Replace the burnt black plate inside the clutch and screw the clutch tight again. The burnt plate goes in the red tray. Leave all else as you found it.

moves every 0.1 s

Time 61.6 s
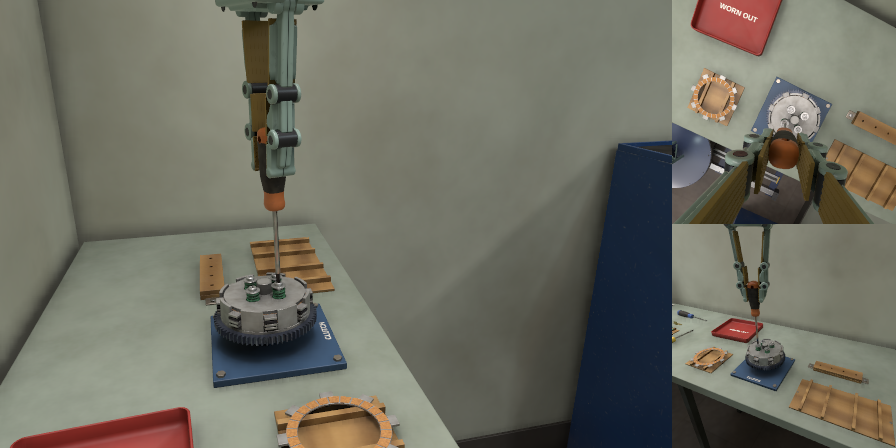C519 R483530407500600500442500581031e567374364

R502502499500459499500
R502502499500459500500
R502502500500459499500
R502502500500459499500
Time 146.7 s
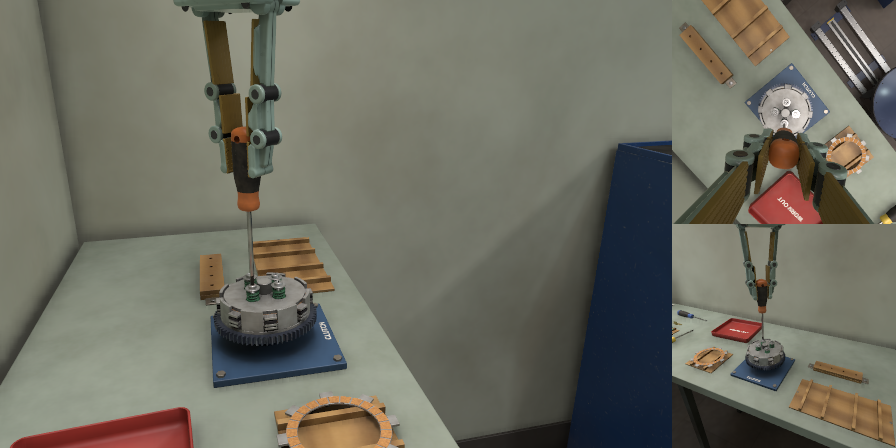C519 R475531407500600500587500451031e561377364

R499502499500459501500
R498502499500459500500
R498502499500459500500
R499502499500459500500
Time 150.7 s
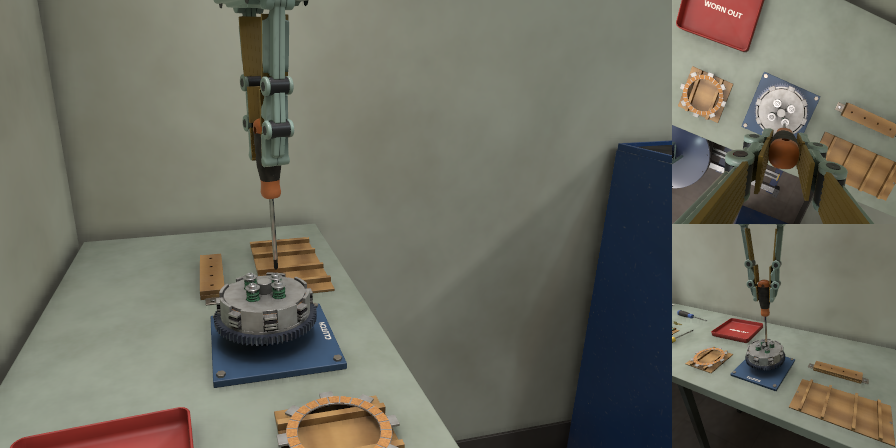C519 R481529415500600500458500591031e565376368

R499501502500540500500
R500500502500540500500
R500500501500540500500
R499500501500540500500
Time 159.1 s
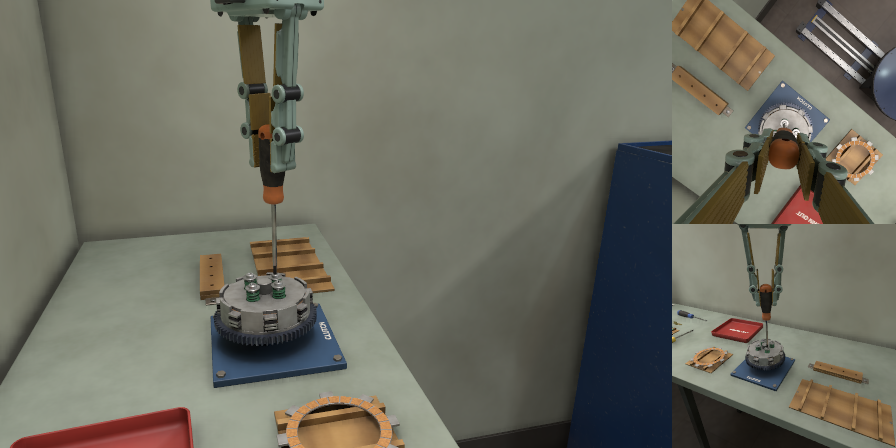C519 R482531417500600500574500433031e564377370

R498502500500459500500
R499502500500459500500
R499502499500459500500
R499502499500459500500
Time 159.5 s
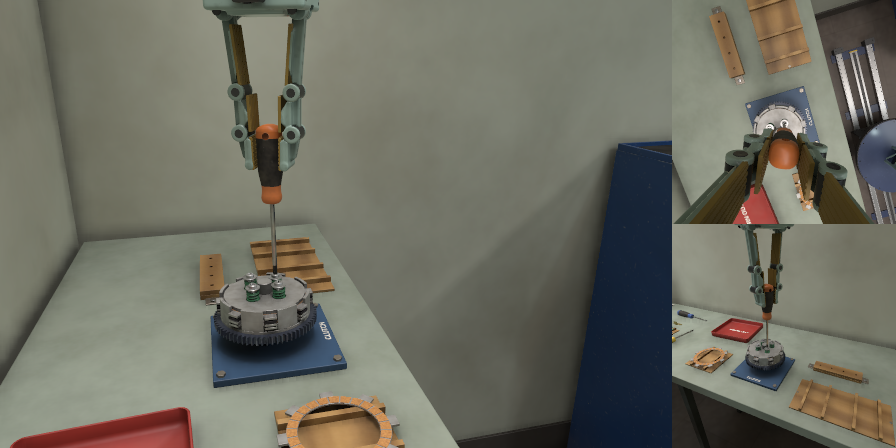C519 R481531417500600500599500488031e564377369

R499502499500459500500
R499502499500459500500
R499502499500459500500
R499502499500459500500
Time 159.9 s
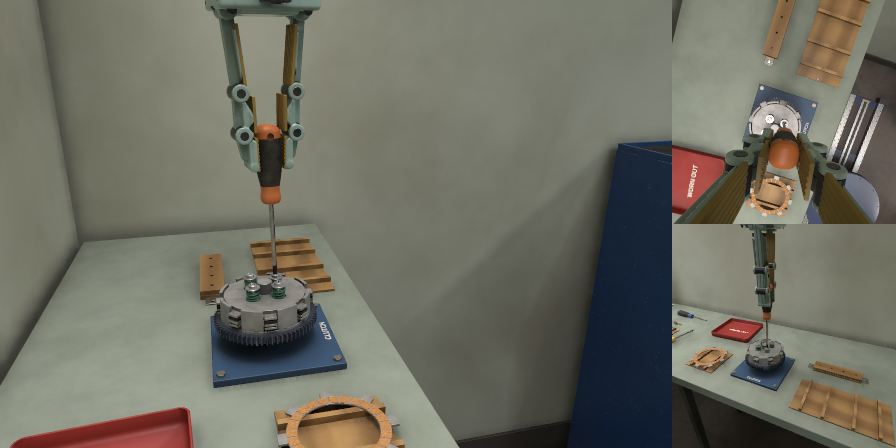C519 R481531416500600501588500547031e564377369

R499502499499459500500
R500502499499459500500
R500502498500459500500
R500502498500459500500
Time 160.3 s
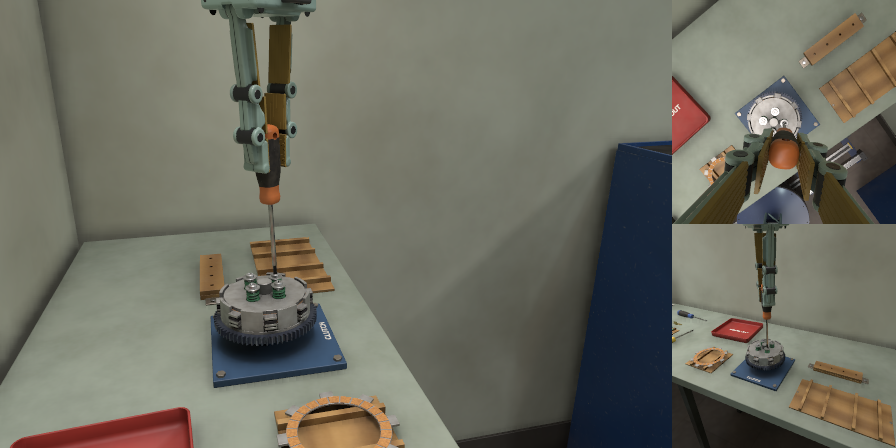C519 R480531416500600500546500589031e564377369

R500502498500459500500
R501502499499459500500
R501502499499459500500
R501502499500459500500
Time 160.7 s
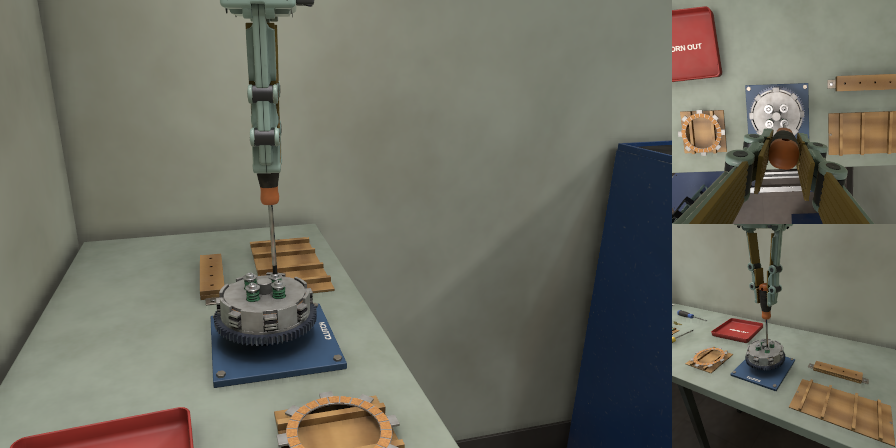C519 R481531415500600500487500599031e564377369

R501502498500459500500
R501502498500459500500
R501502499500459499500
R502502500500459499500
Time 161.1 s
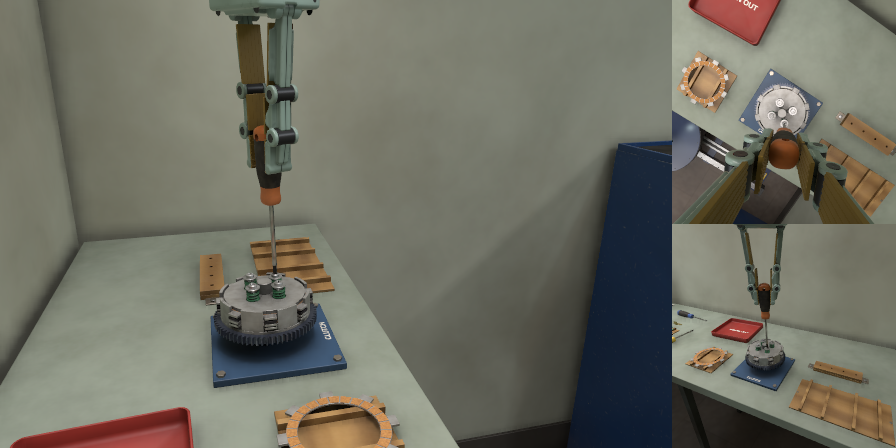C519 R481531415500600500432500574031e564376368

R502502500499459500500
R502502500500459500500
R501502500500459499500
R501502500500459499500
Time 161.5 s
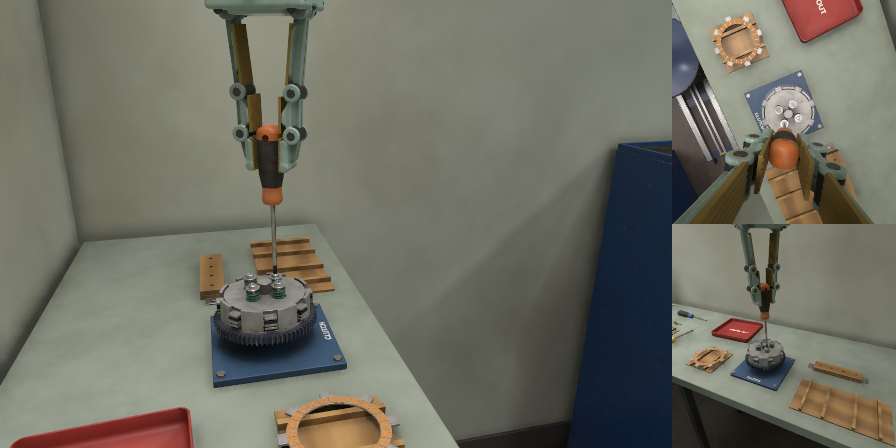C519 R482531414500600500402500522031e565376368

R501502501500459499500
R502502501500459500500
R501502501500459499500
R501502502500459499500
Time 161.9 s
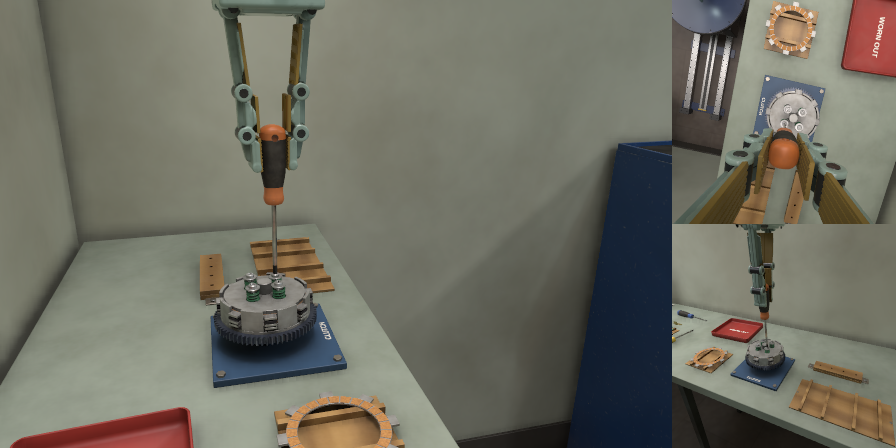C519 R482531415500600500408500462031e565376369

R501502502500459499500
R501500501500469500500
R500496500501488500500
R500494499501510499500
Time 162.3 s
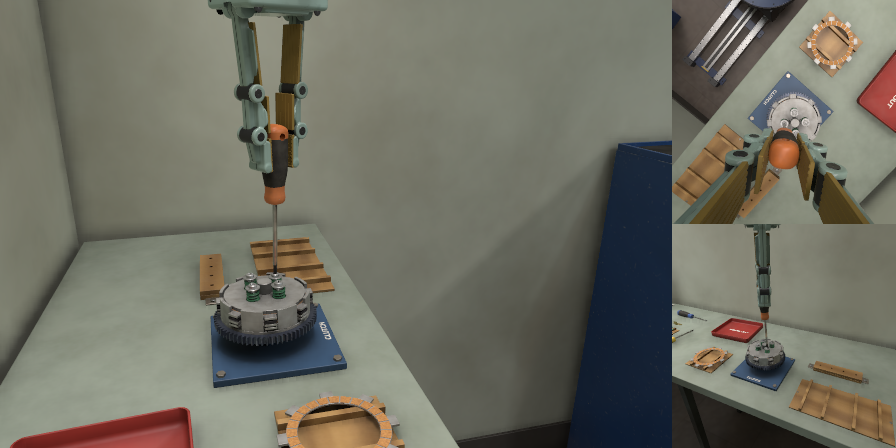C519 R483531415499600500431500428031e566376368

R499495499500528499500
R499499500499538500500
R499500499499541500500
R499500499500541500500
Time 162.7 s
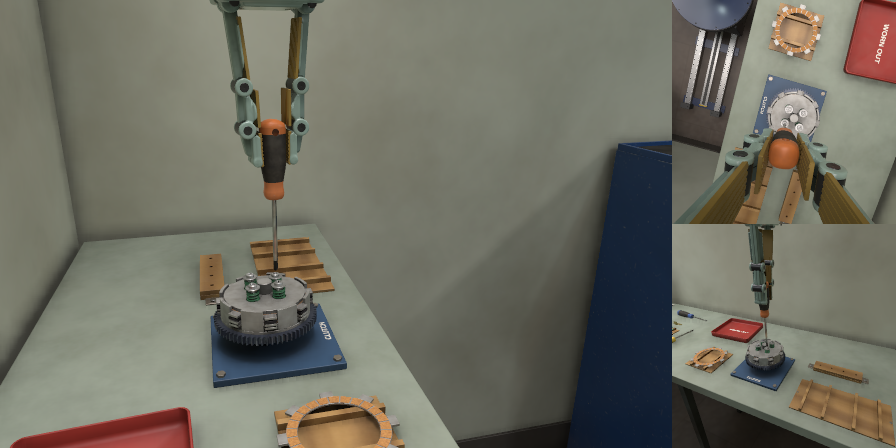C519 R482529415500600500404500471031e565376368

R499500499500541500500
R499500499500541500500
R499500500500541500500
R498500500500541500500
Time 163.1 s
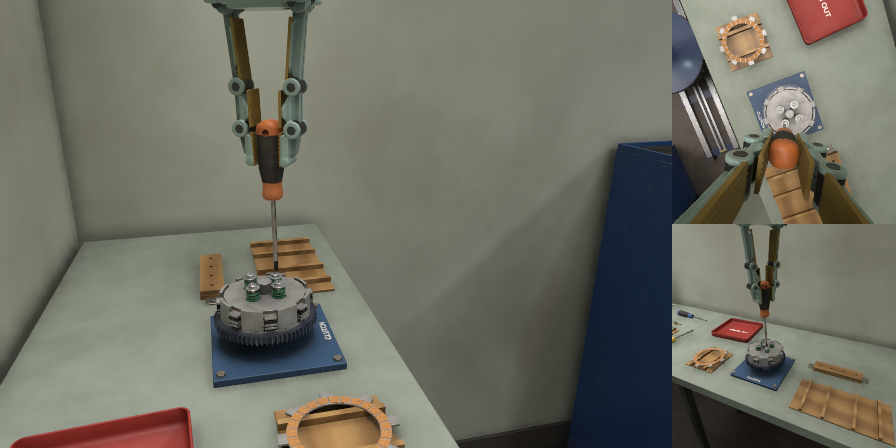C519 R482530415500600500406500533031e565376368

R498500500500541500500
R498500500500541500500
R499499500500541500500
R499499501500541500500
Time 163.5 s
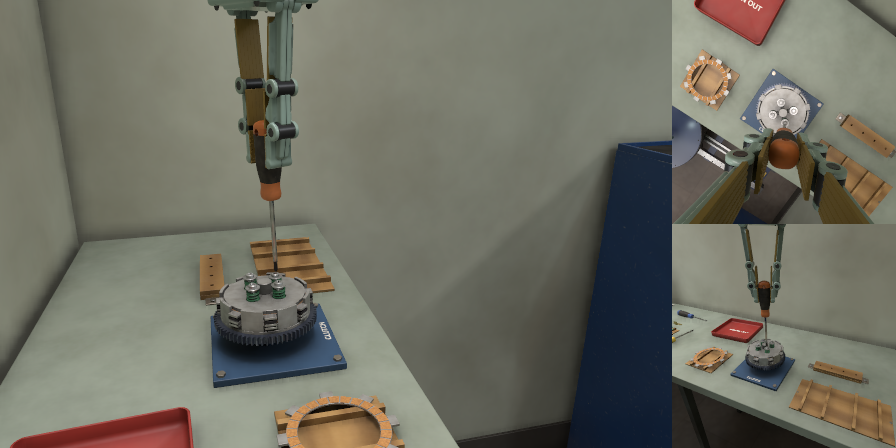C519 R481530415500600500442500582031e565376368

R499500501500541500500
R499500501500541500500
R499500501500541500500
R499499501500541500500
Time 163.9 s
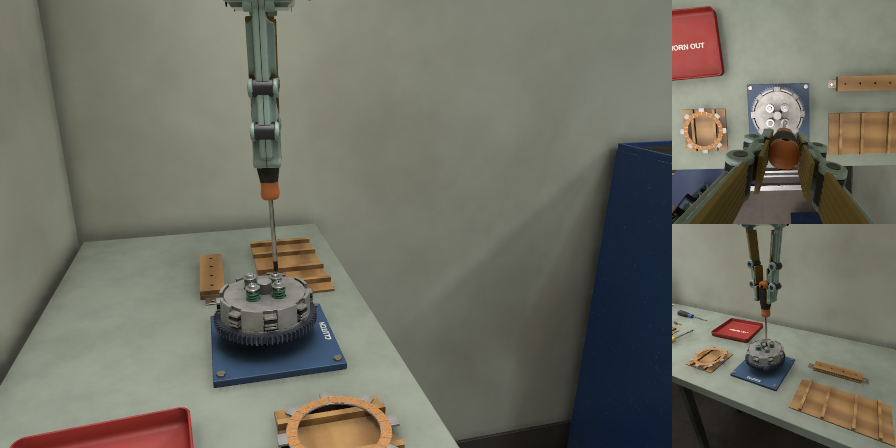C519 R481530415500600500501500600031e565376369

R499500502500541500500
R500499502500541500500
R500500502500541501500
R501500501500542500500
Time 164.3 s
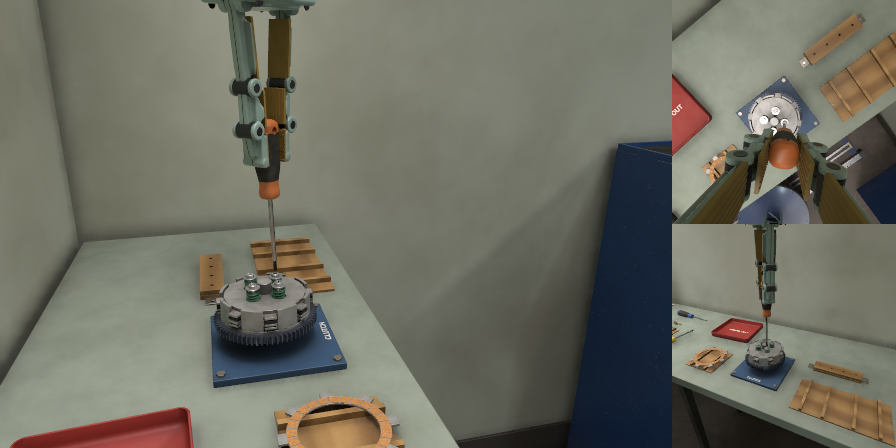C519 R480530416500600500559500581031e565376369

R501500501500542500500
R500499501500541500500
R501499501500541500500
R501500501500541500500
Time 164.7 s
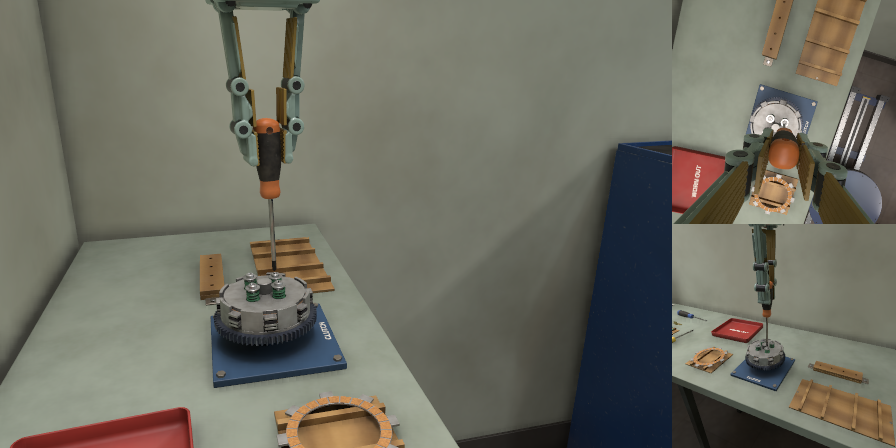C519 R481529416500600500595500530031e565376369

R501500501500541500500
R501500501500541500500
R502500501500541500500
R502500500500541500500
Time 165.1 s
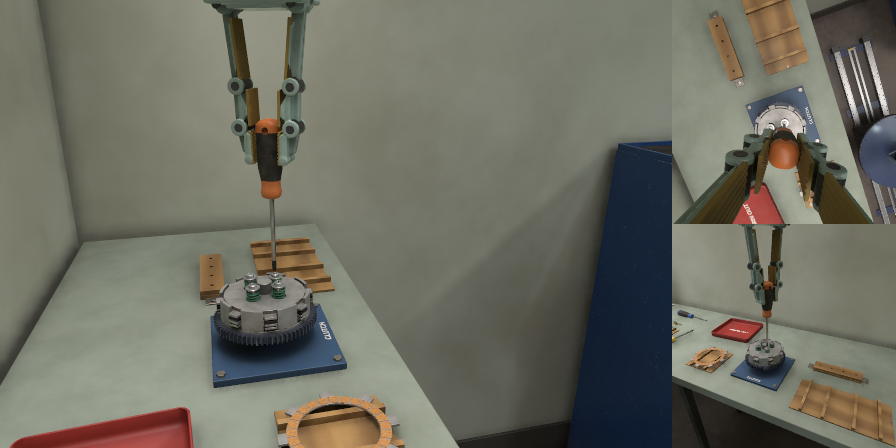C519 R481530417500600500595500469031e565376369

R502499499500541500500
R501501499500533500500
R501503500500520500500
R500505500500509500500
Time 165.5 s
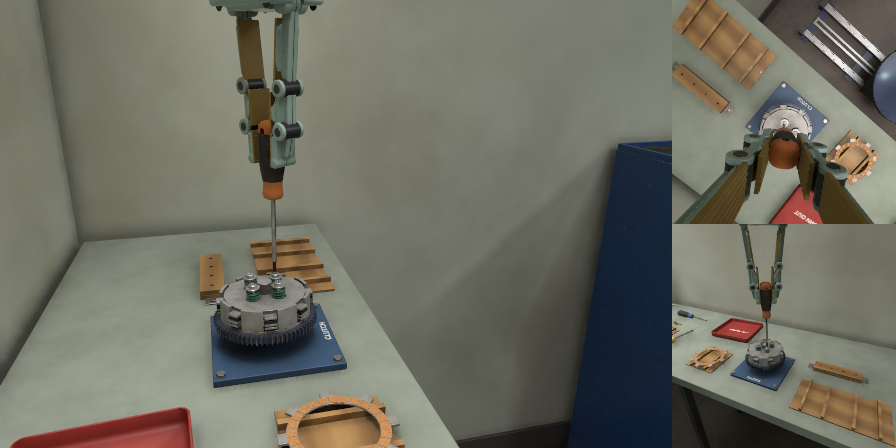C519 R482530417500600500570500429031e565376369

R500505500
hold
R500502500
hold
hold
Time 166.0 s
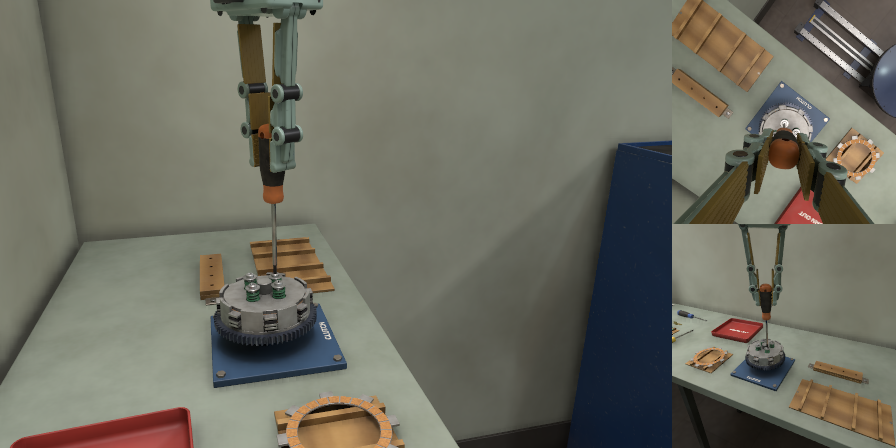C519 R482531416500600500568500427031e565377369

R499502500500483500500
R499502500500466500500
R499502500500459500500
R499502500500459500500
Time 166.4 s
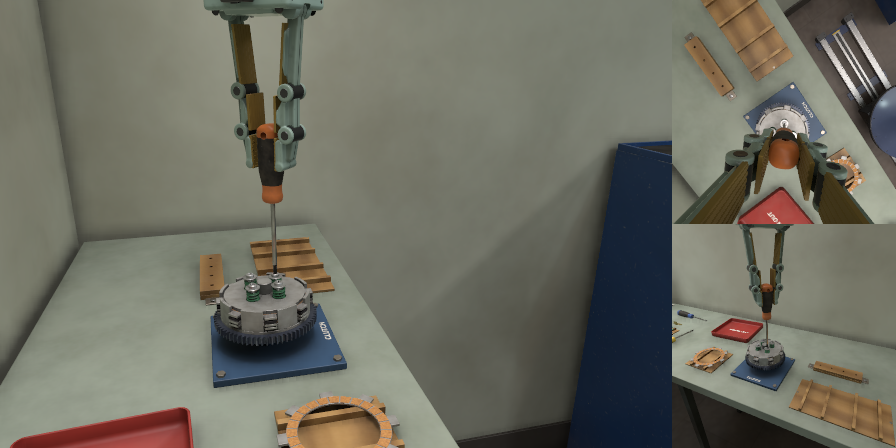C519 R481531417500600500591500459031e564377369

R499502500500459500500
R499502499500459500500
R499502499500459500500
R499502499500459500500
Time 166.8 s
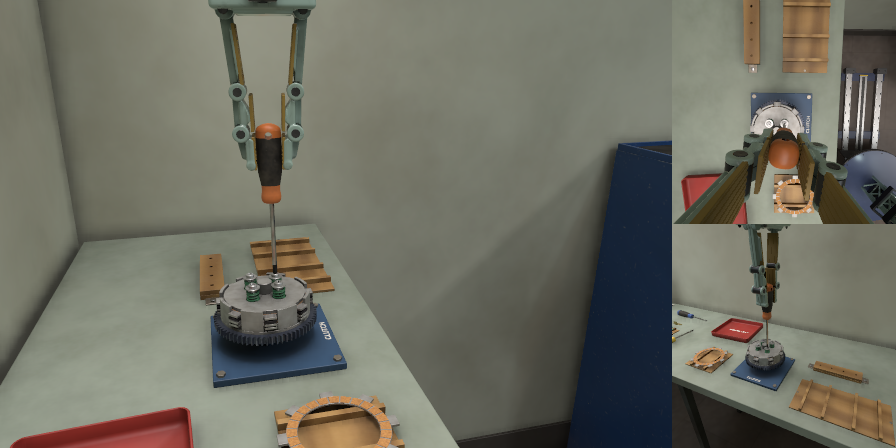C519 R481531416500600501598500518031e564377369

R499502499499459500500
R499502499500459500500
R499502498500459500500
R500502498500459500500
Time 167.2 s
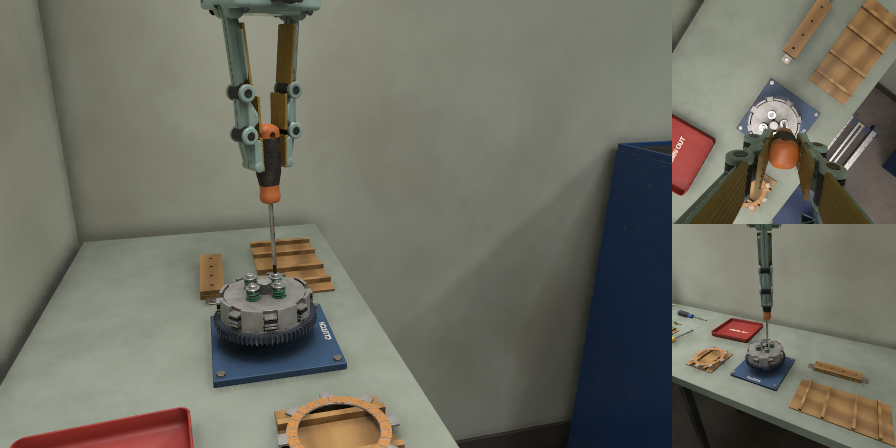C519 R480531416500600500570500571031e564377369

R500502498499459500500
R500502498499459500500
R500502498500459500500
R501502498500459500500
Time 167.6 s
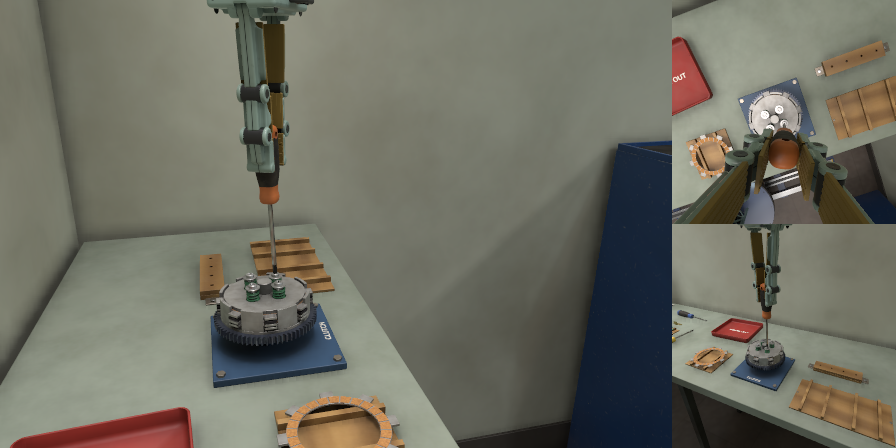C519 R480531415500600500517500599031e564377369

R501502499499459500500
R501502499499458499500
R501502499500458499500
R502502498500459500500
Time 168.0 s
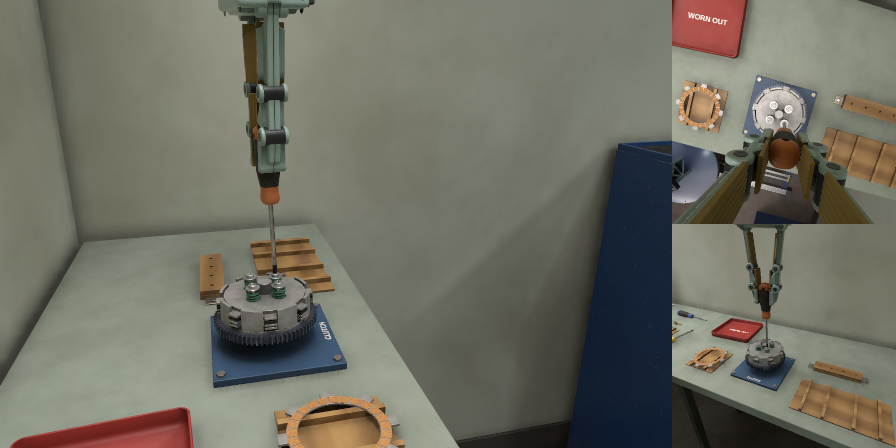C519 R481531415500600500457500590031e564377369

R502502499500459500500
R502502499500459499500
R501502500500459499500
R501502500500459499500
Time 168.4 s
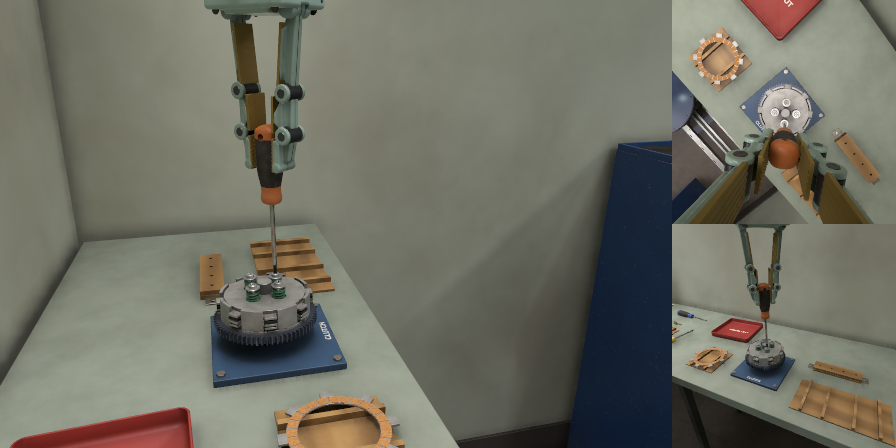C519 R481531414499600500413499550031e565376368

R501502501500459499500
R502502500500459499500
R502502500500459500500
R502502501500459500500
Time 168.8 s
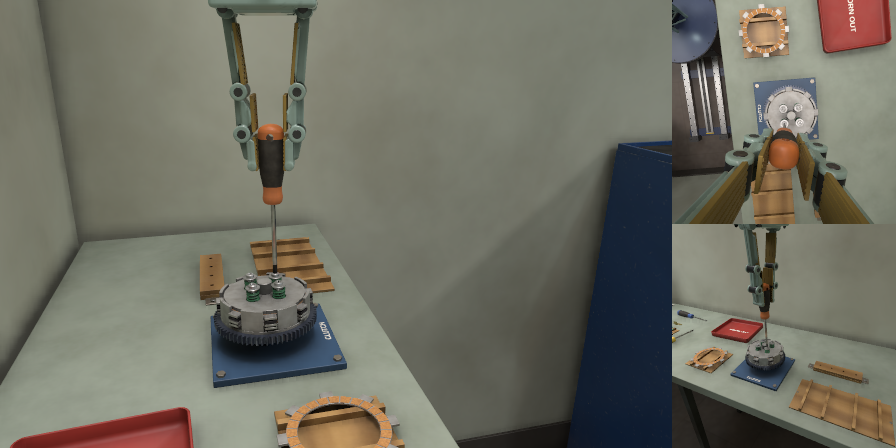C519 R482531415499600500400499491031e565376368

R501502501500459499500
R500502501500459499500
R501502501501459499500
R501500501500470500500
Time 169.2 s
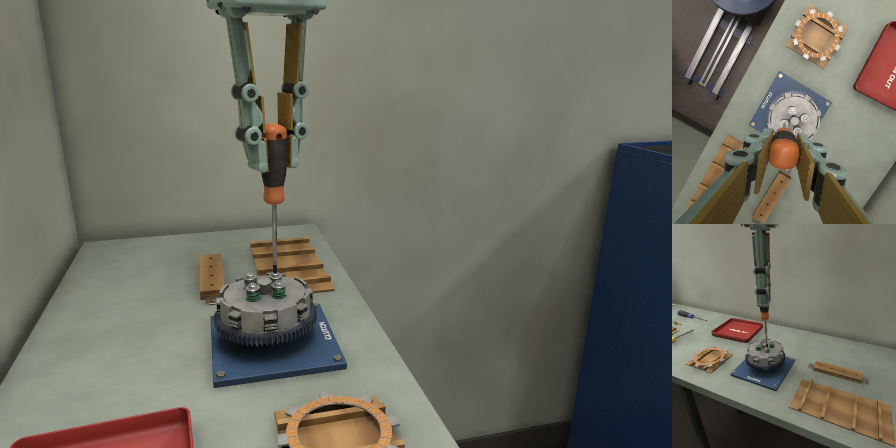C519 R482531415500600500423500436031e565376369

R500496501500489500500
R500494500500509499500
R499495499500528499500
R499499499500538500500
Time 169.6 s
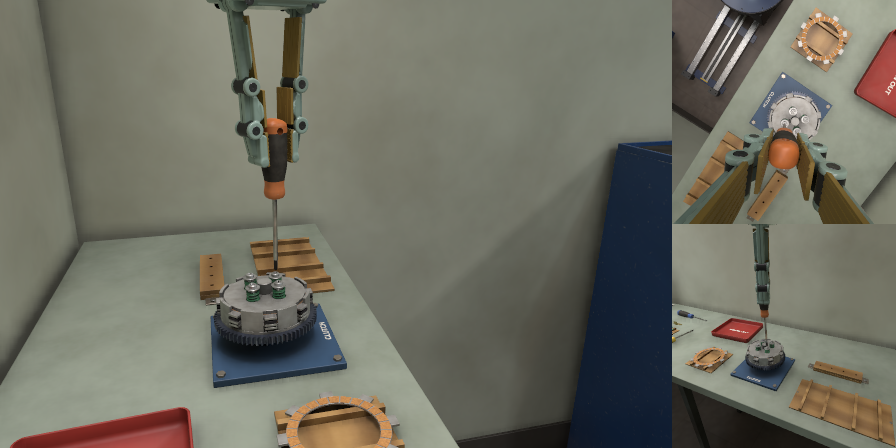C519 R482529415500600500418500443031e566376368

R499500499500541500500
R499499499500541500500
R499500499500541500500
R499500499500541500500
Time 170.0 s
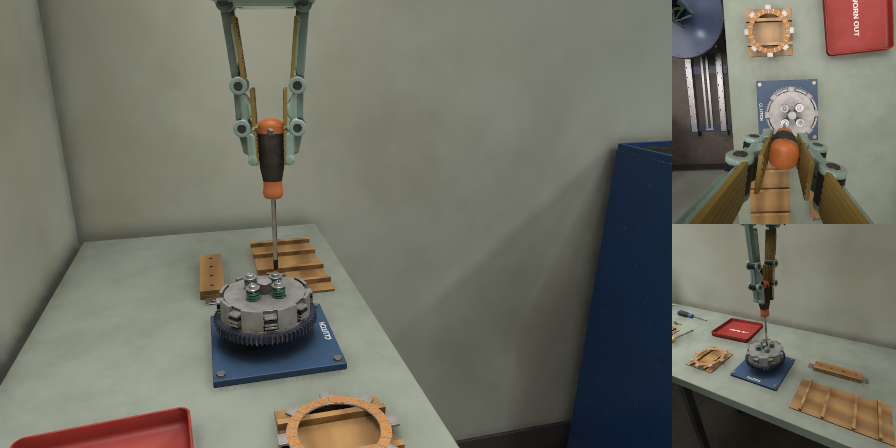C519 R482529415500600500400500502031e565376368

R499500499500541500500
R498500500500541500500
R498500500500541500500
R499500500500541500500
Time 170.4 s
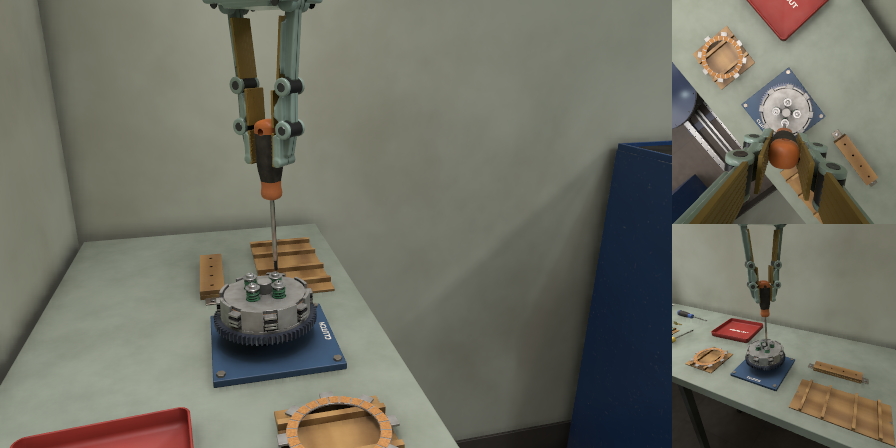C519 R481529415500600500420500560031e565376368

R499500500500541500500
R499500501500541500500
R499499501500542500500
R499499501500542500500
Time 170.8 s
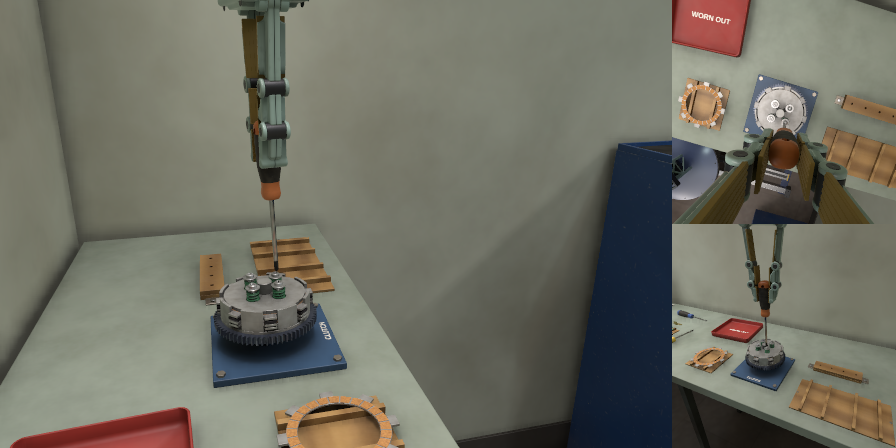C519 R481529415500600500470500595031e565376368

R499499501500541500500
R499500502500541500500
R499500502500541500500
R500500502500541501500
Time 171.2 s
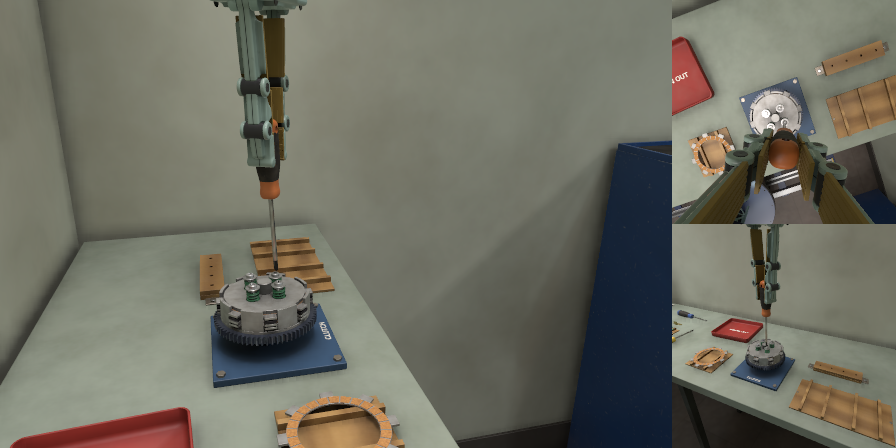C519 R481529415500600500532500595031e564377369

R500500501500541500500
R500499501500541500500
R500500501500541500500
R501500502500541500500
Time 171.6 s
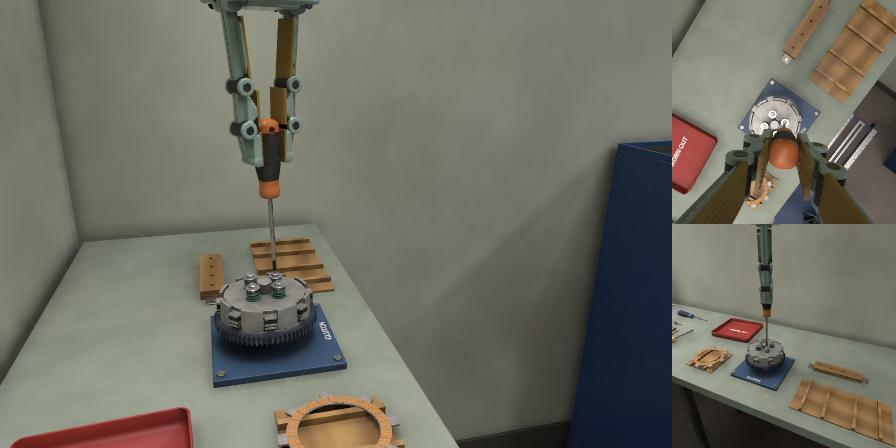C519 R481529416500600500581500558031e565376369

R501500501500541500500
R501500501500541500500
R501499501500541500500
R501499501500541500500
